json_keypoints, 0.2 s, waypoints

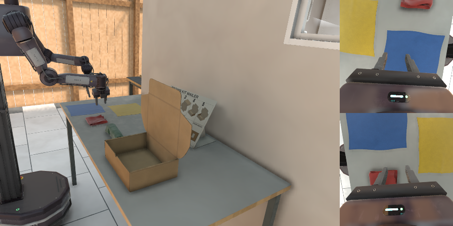R 511 -88 912, 6 39 -92, 99 7 9, 50. L 501 111 912, 12 -38 -92, -99 -7 -10, 50. Base. Camera 141 -1740 1461, 46 82 -34, 88 -47 6
{"right": {"points": [504.3, -135.1, 1021.7, 476.5, -90.2, 908.4, 545.8, -85.4, 914.8]}, "left": {"points": [486.5, 156.7, 1021.8, 465.7, 108.4, 908.4, 535.6, 113.1, 915.4]}, "base": [0.0, 0.0, 0.000]}

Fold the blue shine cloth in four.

{"right": {"points": [503.4, -134.5, 1022.1, 475.8, -89.7, 908.8, 545.1, -84.9, 915.2]}, "left": {"points": [485.6, 159.5, 1021.8, 464.9, 111.1, 908.4, 534.8, 115.8, 915.4]}, "base": [-2.2, 90.1, -0.002]}
